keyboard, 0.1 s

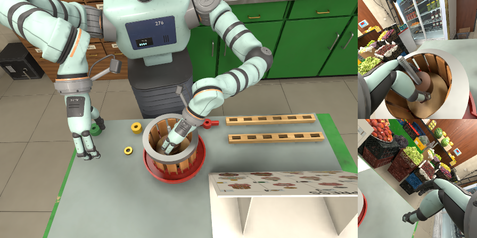R -214 382 238, 0 100 0, -2 0 -100, 61, tips 13 3 105, 20 76 105, 5 76 105. L -71 563 328, -29 94 18, 52 0 85, 47, tips 13 -8 104, 20 -67 105, 5 -67 105. Base. Camera 686, -7 80 60, 100 8 0

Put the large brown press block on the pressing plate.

R> a7 f7 w9 e2 l1 x1 L> x14 thumb 0 10 0 index 1 -3 0 middle 0 -4 0
